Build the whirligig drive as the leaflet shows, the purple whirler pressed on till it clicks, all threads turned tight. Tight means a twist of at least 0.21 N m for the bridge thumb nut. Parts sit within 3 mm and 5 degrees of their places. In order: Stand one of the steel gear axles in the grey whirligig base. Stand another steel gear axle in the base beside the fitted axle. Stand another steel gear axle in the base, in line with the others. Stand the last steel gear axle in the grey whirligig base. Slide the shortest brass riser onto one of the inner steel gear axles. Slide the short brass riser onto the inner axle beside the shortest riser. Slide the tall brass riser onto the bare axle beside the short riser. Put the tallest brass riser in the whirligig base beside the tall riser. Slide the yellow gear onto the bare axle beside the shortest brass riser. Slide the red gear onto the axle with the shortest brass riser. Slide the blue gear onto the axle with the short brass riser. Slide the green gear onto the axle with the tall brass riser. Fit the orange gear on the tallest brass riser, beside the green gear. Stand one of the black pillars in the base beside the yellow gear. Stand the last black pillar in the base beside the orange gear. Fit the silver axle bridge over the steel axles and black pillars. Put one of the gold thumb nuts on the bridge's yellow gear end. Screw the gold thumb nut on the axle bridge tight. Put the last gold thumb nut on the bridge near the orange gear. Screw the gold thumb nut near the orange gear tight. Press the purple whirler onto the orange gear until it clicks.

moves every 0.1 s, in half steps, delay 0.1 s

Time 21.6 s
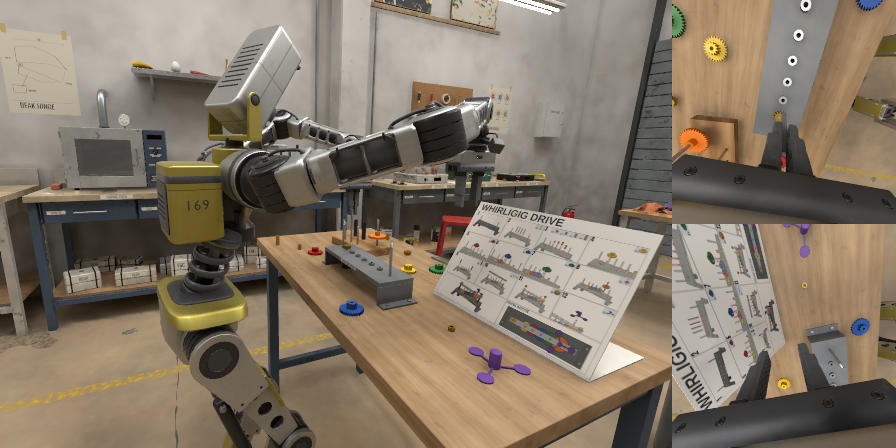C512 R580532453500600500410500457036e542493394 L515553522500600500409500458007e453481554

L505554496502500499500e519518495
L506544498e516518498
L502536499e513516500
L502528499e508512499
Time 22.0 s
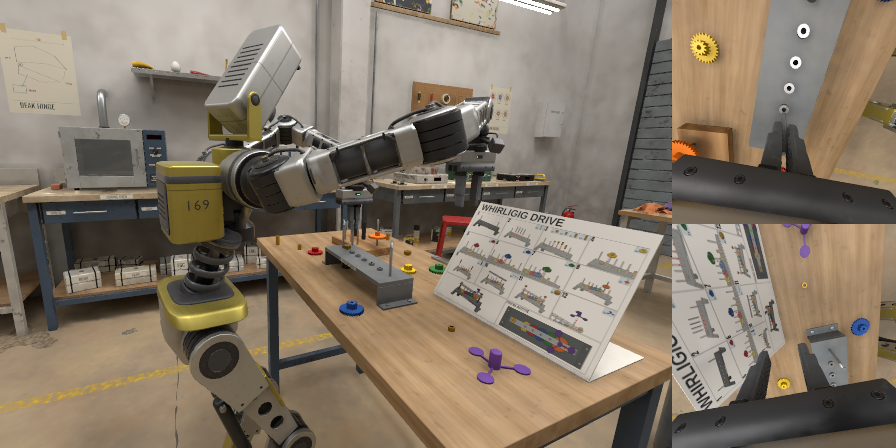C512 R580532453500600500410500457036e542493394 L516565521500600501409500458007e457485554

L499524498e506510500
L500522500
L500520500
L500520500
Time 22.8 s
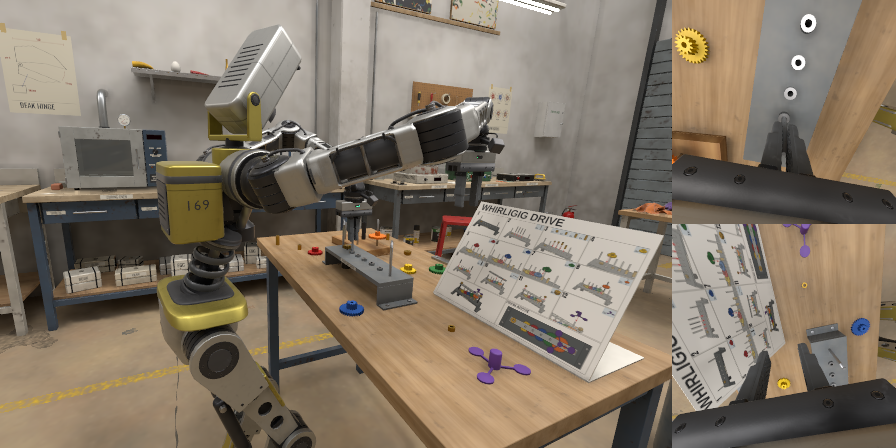C512 R580532453500600500410500457036e542493394 L516573521500600501409501458007e460489554

L500500500500500500511
hold
hold
hold
L500498500
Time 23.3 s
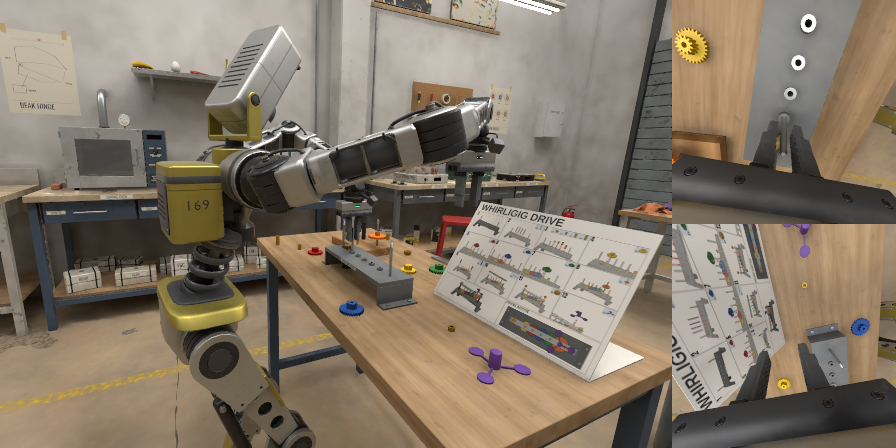C512 R580532453500600500410500457036e542493394 L516573521500600501409501458018e460489554

L500484500
L500464500
L501436502
L499416509
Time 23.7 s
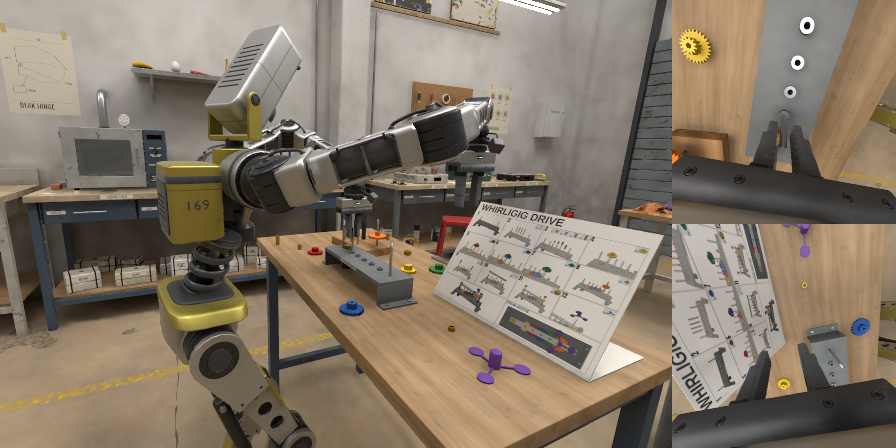C512 R580532453500600500410500457036e542493394 L517569521500600501409501458018e459488554

L498422541
L496444578500500500503e459486523
L498480605e462504531
L497510616498500501503e468522535
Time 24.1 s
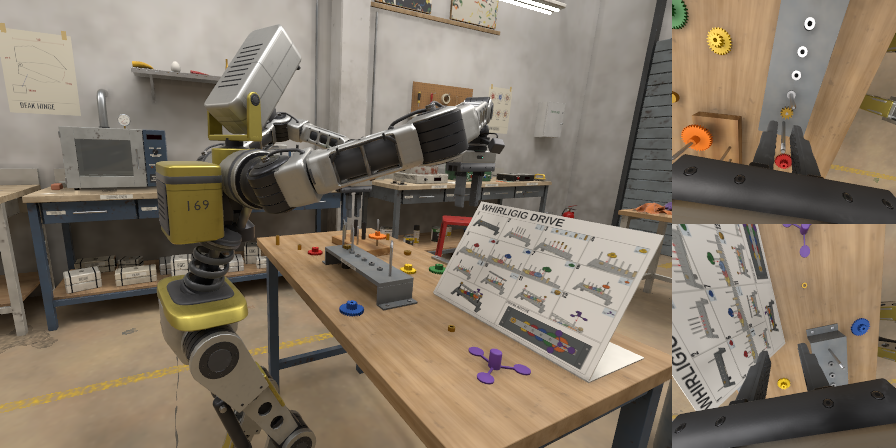C512 R580532453500600500410500457036e542494394 L516554530501600501409501458019e451482557

L495526621
L495526623
L495526621
L497524620502500499504
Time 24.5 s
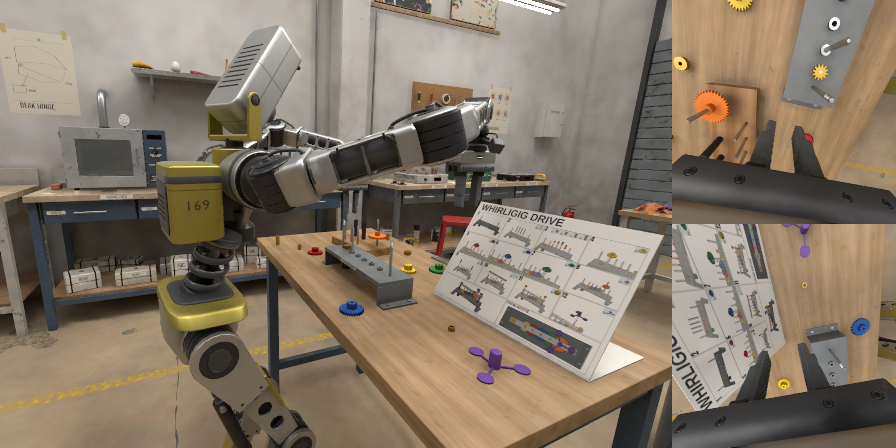C512 R580532453500600500410500457036e542494394 L515557556500600500409500458022e445489564

L497524620
L496524618
L496522608
L498518594
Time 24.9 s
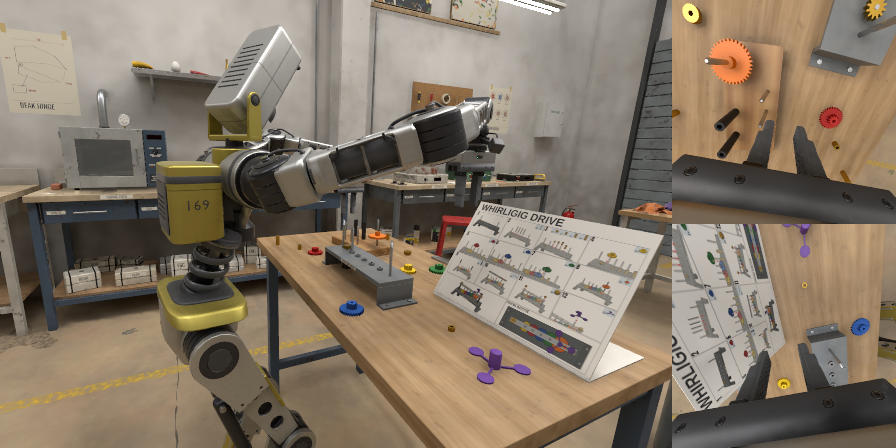C512 R580532453500600500410500457036e542493394 L514563582500600500409500458026e444497568

L499514568
L500508542
L500504519
hold
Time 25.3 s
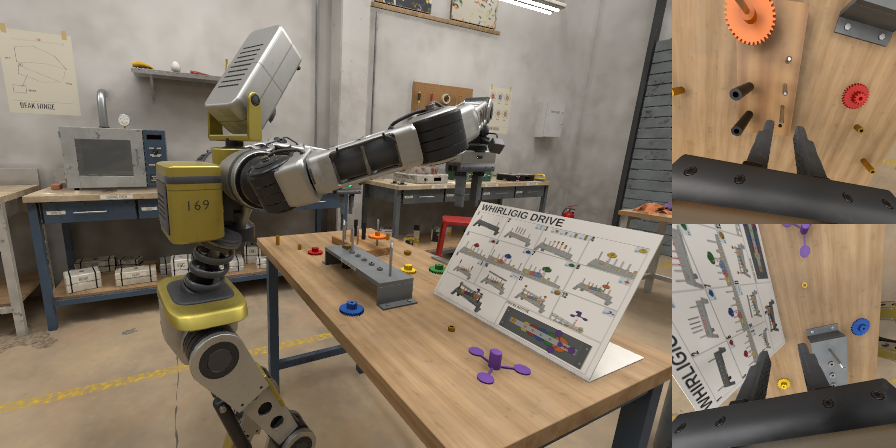C512 R580532453500600500410500457036e542493394 L514566598500600500409500458026e449503567

L500500500500502500500
hold
hold
L502518499
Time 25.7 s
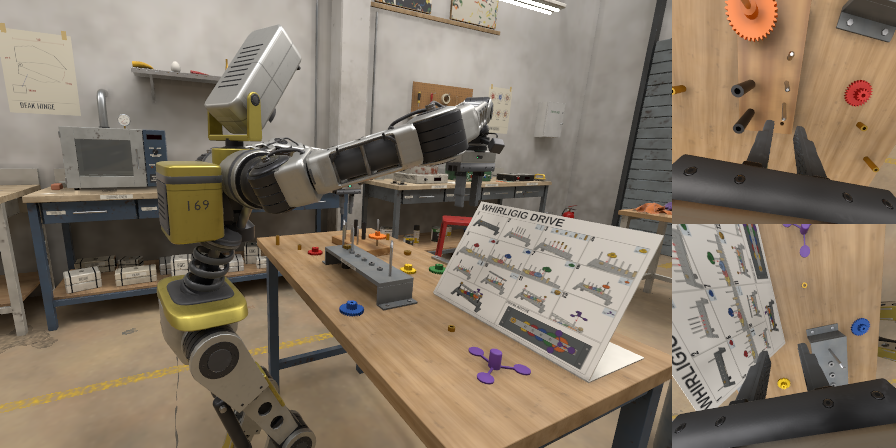C512 R580532453500600500410500457036e542493394 L514566599501600500409500459026e449504567

L502538499
L502556499
L500564500e513524500
L500560500e510524498
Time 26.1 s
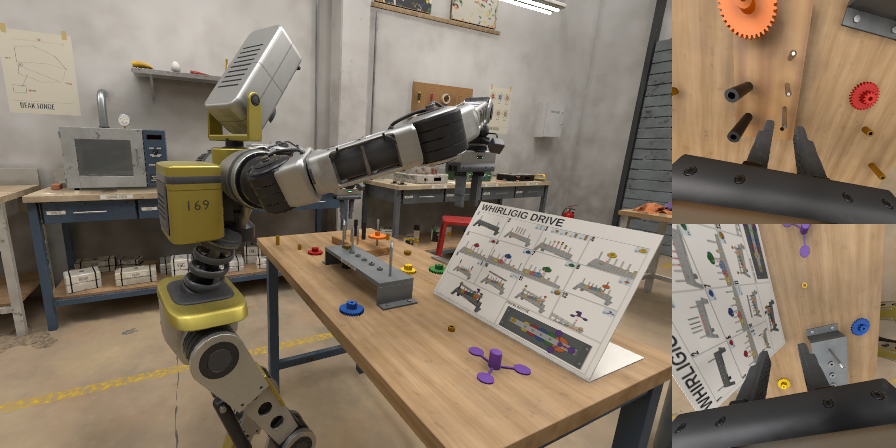C512 R580532453500600500410500457036e542493394 L514573599500600500409500459026e450507567

L500546500
L500530500
L500520500
L500510500
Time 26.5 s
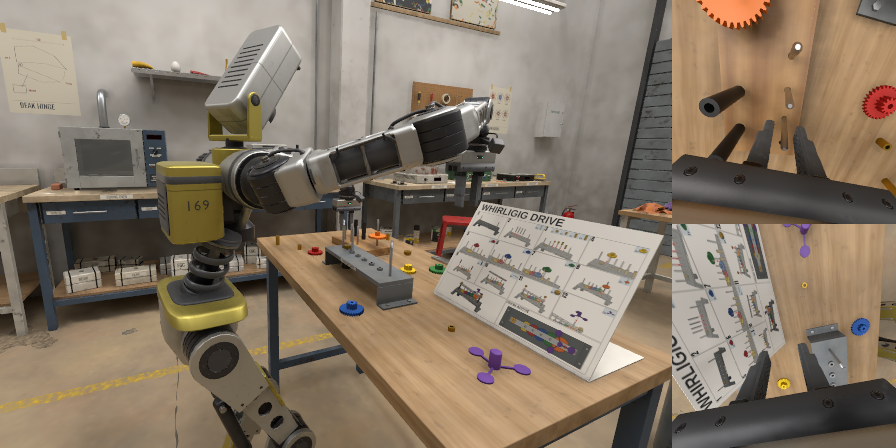C512 R580532453500600500410500457036e542494394 L514584599500600500409500459026e451512567

hold
hold
L500500500501500502474
hold
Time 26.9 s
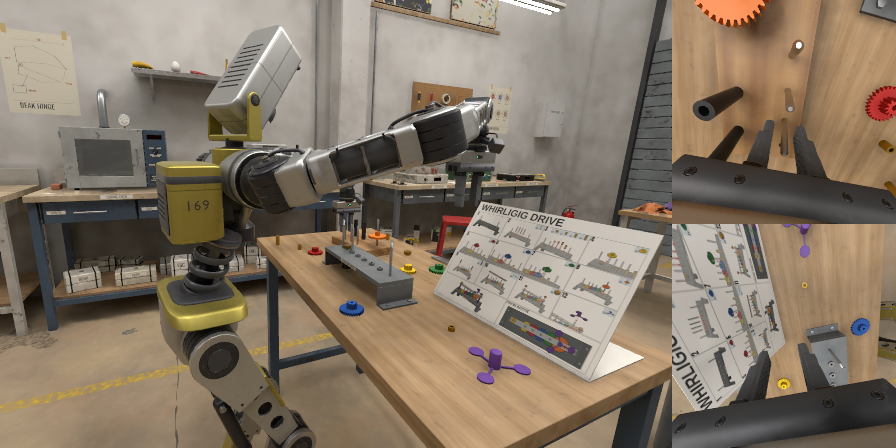C512 R580532453500600500410500457036e542494394 L514585599500600500409500459026e451513567

L500500500500500500500
hold
hold
hold
L501484502
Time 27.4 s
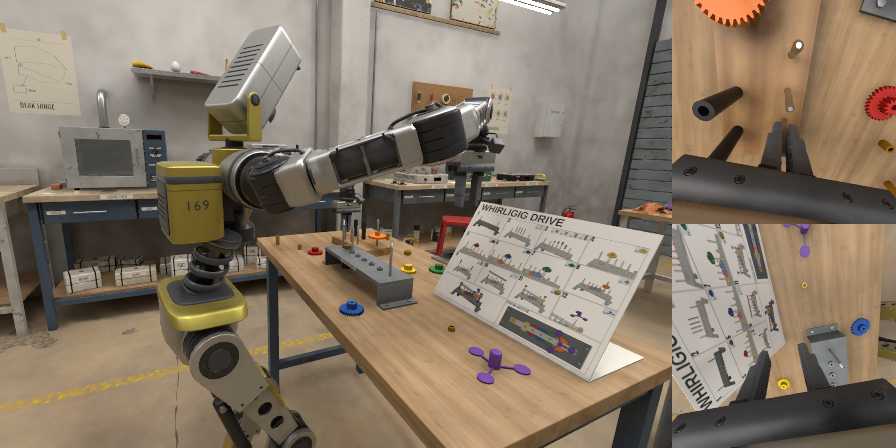C512 R580532453500600500410500457036e542494394 L514585599500600500409500459007e451513567

L501464502
L500436500
L502414499
L507396489
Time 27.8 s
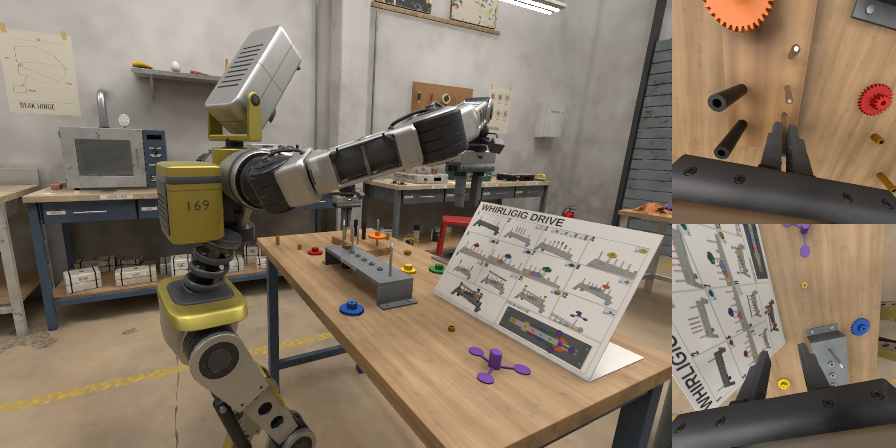C512 R580532453500600500410500457036e542494394 L514577599500600500409500459007e450509567

L516392473
L533416445
L549448418
L554478402e532474469
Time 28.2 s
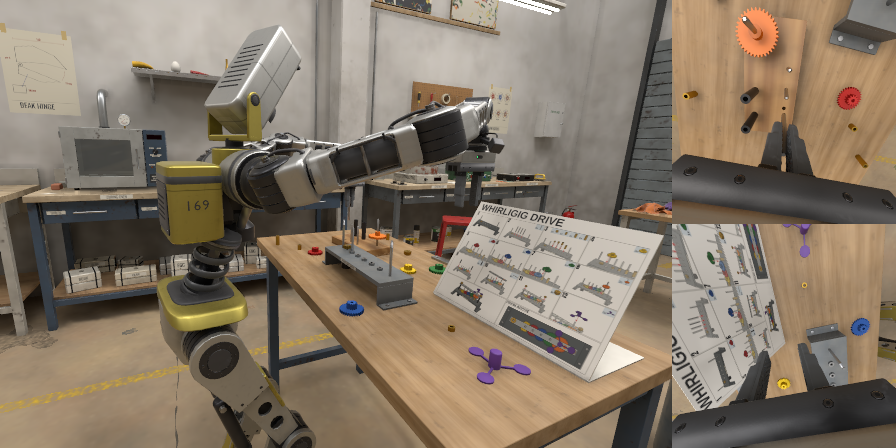C512 R580532453500600500410500457036e542494394 L518556593500600500409500459007e451499565

L551496392e530478470
L540504386
L526504382
L510504381
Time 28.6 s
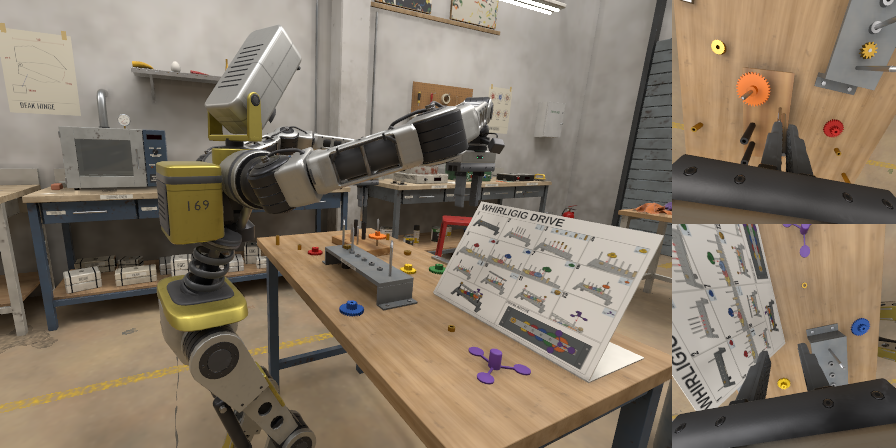C512 R580532453500600500410500457036e542494394 L528554569500600501409500459007e457494558

L499504379
L488504379
L479502382e501468480
L472502382
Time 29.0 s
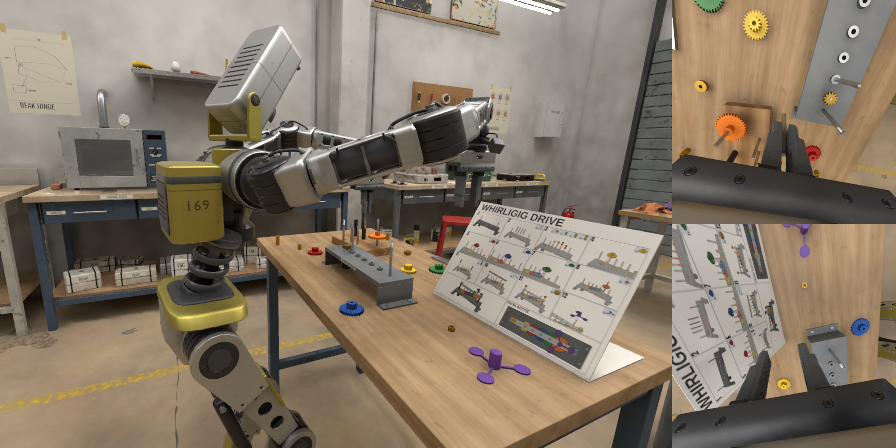C512 R580532453500600500410500457036e542494394 L529555543500600501409500459007e458489555

L469506386
L471518402
L478530423
L488534455
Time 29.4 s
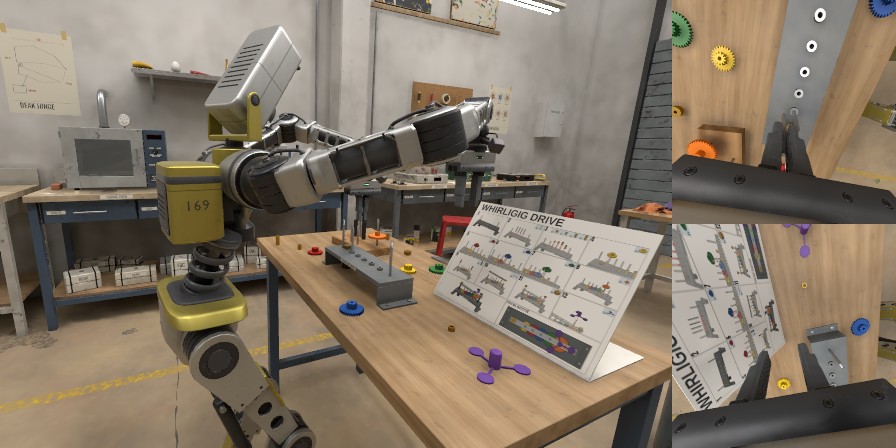C512 R580532453500600500410500457036e542494394 L522557519500600501409500459007e460483550

L496532482
L499520496
hold
hold
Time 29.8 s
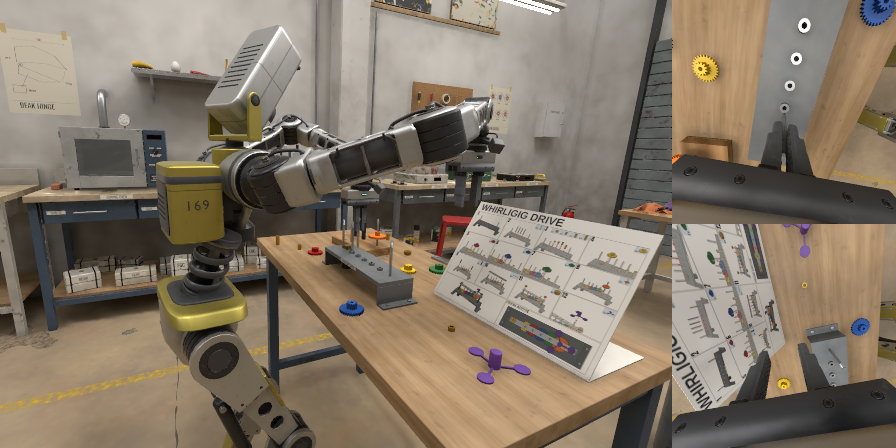C512 R580532453500600500410500457036e542494394 L520563512500600500409500459007e462485548

hold
L501512497503500501500
L502522493
L502526495
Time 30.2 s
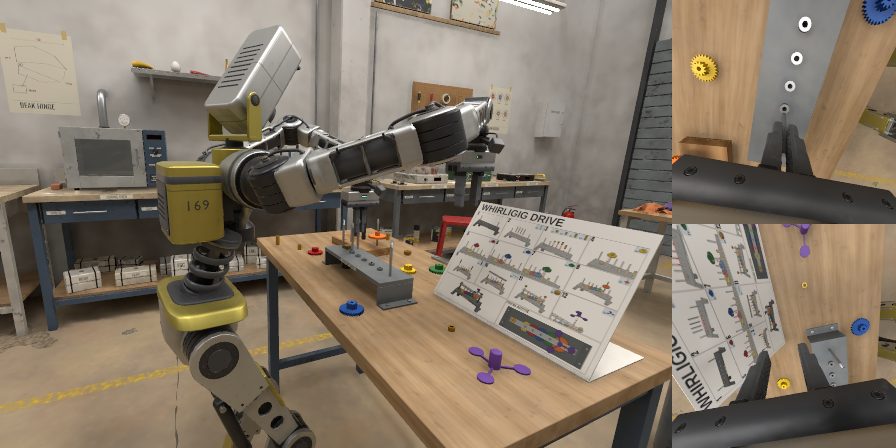C512 R580532453500600500410500457036e542494394 L520564512500600501409500459007e463485548

L501524497
L500522500e507504495
L500520500
L500520500
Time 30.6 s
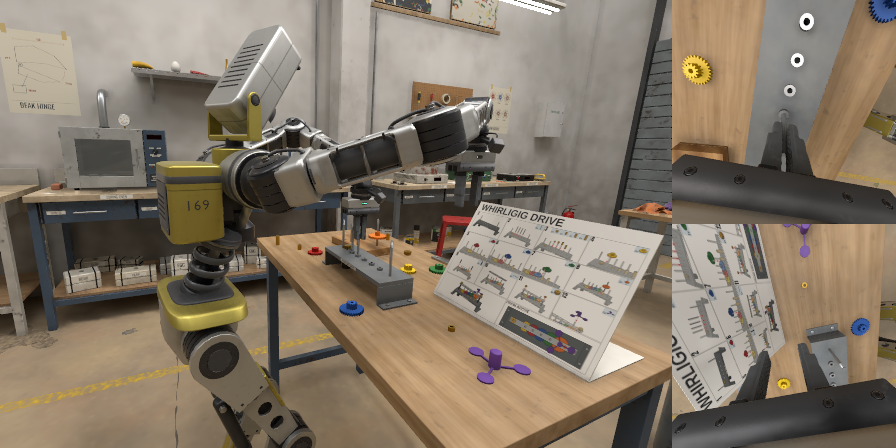C512 R580532453500600500410500457036e542493394 L521570511499600501409500459007e465487547

L500520500
L500512500
hold
hold
